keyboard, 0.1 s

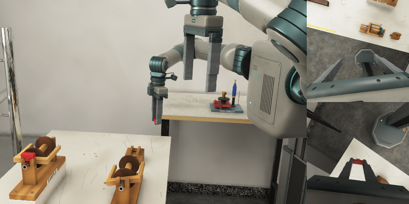R 28 504 1454, -1 100 0, 36 0 -93, 39. L 122 182 846, 0 100 0, -30 0 95, 128. Base. Camera 1461, 1 28 96, 100 -3 0

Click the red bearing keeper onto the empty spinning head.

R> a4 r8 s21 q3 x10
